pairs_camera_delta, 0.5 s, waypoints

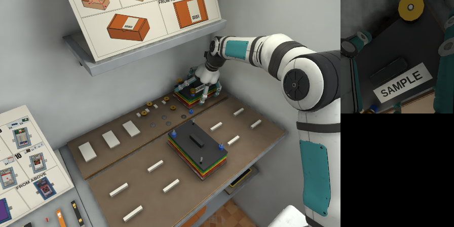R 137 -118 940, -19 47 86, 57 77 -29, 142, tips 0 -80 147, 111 -36 131, 46 64 147, -47 64 147, -113 -36 129. Base. Camera 648, -1 -71 -70

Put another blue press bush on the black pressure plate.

position x=-4 y=+4 z=+12 rotation rx=-6.4 ry=+3.6 rz=-3.5 grip=-1 thumb thumb_x=+0 thumb_y=+0 thumb_z=+0 index index_x=+2 index_y=-1 index_z=-2 middle middle_x=+0 middle_y=-1 middle_z=+0 ring ring_x=+1 ring_y=-1 ring_z=+0 little little_x=+0 little_y=+0 little_z=+0 | base forward=+0 left=+0 turn_left=+0.0
